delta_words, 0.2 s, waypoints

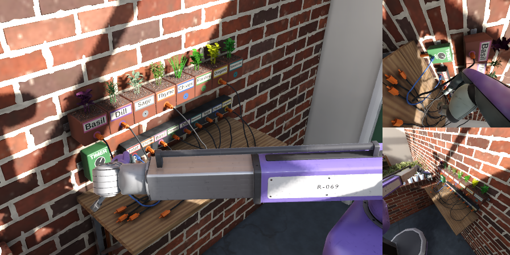R -168 707 861, 49 74 46, -54 -16 83, 7, tips 15 29 122, 15 66 123, 6 36 87, -8 32 78, -18 32 70. Base. Camera 878, 0 53 85, 100 0 0

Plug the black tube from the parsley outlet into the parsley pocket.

R left 47 down 45 near 21 ccw 6 tipright 9 close 1t500500500i500500501m500500500r500500499l500500500 B500500500
